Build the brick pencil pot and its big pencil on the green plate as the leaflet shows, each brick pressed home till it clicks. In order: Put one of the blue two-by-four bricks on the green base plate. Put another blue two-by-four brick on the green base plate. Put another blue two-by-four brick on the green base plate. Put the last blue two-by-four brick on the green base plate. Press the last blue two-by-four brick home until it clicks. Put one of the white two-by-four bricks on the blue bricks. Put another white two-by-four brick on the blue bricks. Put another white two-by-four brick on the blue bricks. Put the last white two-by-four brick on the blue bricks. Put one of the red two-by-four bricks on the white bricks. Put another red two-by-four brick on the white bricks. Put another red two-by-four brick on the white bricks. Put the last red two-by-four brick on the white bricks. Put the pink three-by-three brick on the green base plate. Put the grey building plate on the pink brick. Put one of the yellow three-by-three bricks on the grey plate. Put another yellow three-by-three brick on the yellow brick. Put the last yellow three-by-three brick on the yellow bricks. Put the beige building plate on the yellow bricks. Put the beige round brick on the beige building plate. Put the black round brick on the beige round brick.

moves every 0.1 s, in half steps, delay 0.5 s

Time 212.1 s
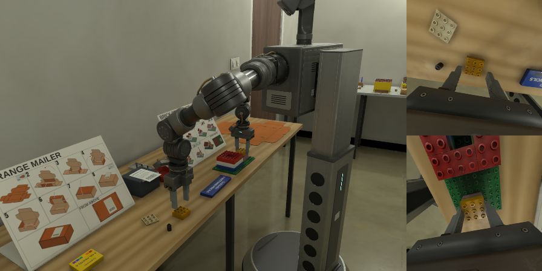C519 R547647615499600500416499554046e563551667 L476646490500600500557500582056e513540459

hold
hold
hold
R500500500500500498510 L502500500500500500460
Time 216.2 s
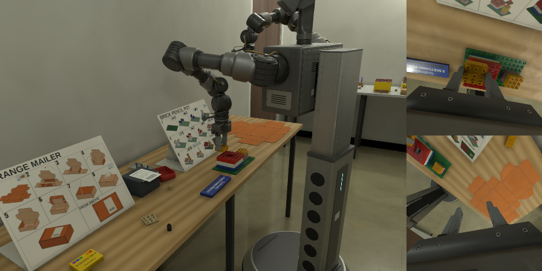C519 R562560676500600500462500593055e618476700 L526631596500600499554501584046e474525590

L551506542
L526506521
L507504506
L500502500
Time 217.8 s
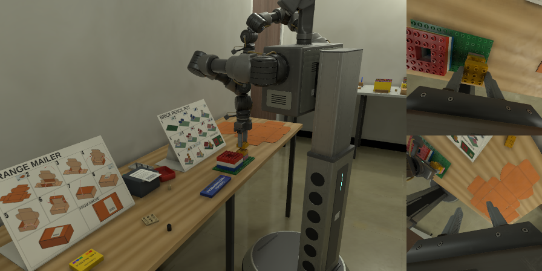C519 R562560676500600500462500593055e618476700 L547640615501600500554500584046e496536616

L500516500500500500500e505508503
L500524500e506520501
L500528500e499530498
L500528500e500526498
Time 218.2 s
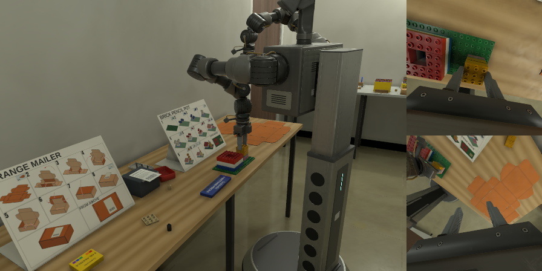C519 R562560676500600500462500593055e618476700 L547642615500600500554500584046e496539616

Le502526499
hold
L500516500
L500506500
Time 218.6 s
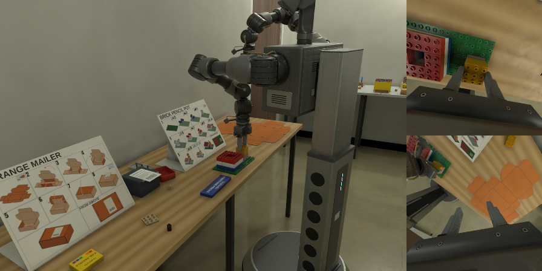C519 R562560676500600500462500593055e618476700 L547642615500600500554500584046e496539617

L500502500
hold
hold
hold
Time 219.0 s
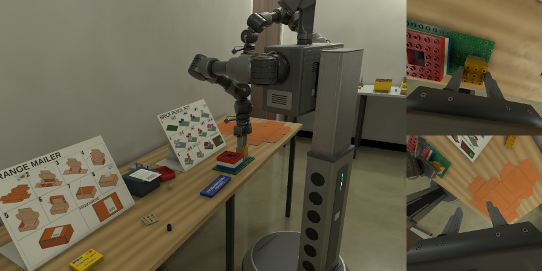C519 R562560675500600500462500593055e618476700 L547642615500600500554500584046e496539617

hold
hold
L500502498500500500510
L502502499500500500509
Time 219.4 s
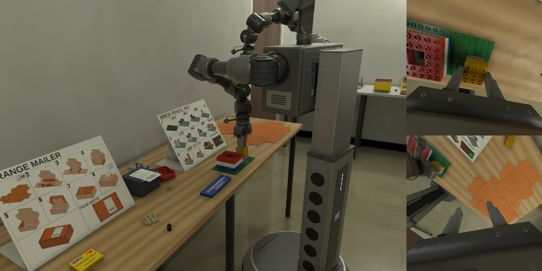C519 R562560676500600500462500593055e618476700 L547642615500600500554500584046e497539617

hold
L500502500
L500496500
L500474500
L500448500500498500500
L500418502500494500500
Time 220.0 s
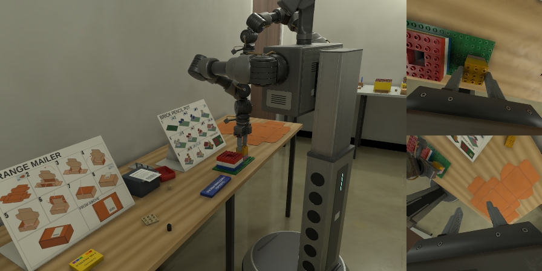C519 R562560676500600500462500593055e618476700 L547643615500600500554500584055e497539617

L500398500500492500500
L500384500500490500500e505378481
L500380500500490500500e505370470
L498380500500490500500e505370456
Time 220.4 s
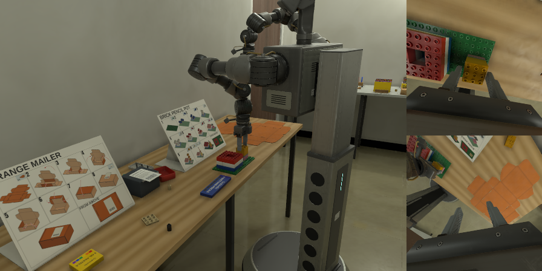C519 R562560676500600500462500593055e618476700 L547640615500600500554500584055e497534617

L493382504498490500500e496380441
L475388516498490500500e482398423
L455398530500490500500e473416413
L441404539500488500500e472430408
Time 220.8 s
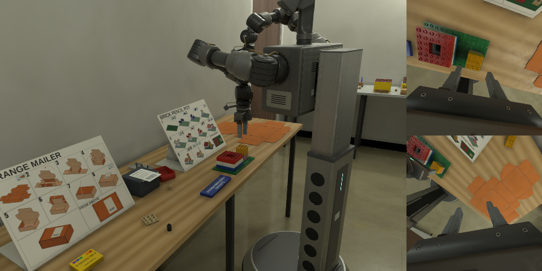C519 R562560676500600500462500593055e618476700 L547619615500600500549500587055e497511614

L436404542500488498500e478440414
L435406544498490500500e486450426
L435408544500490500500e495456439
L438414542500490500500e504464452
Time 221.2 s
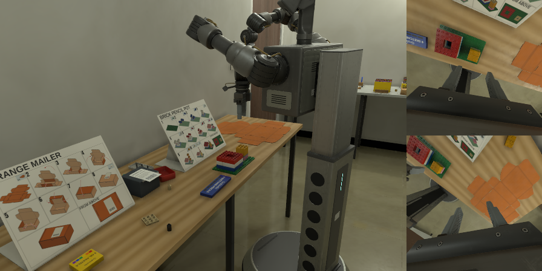C519 R562560676500600500462500593055e618476700 L544596617499600500542500591055e495490600

L440422541500490500500e509468465
L450442535500492500500
L461462525
L478482513500498502500
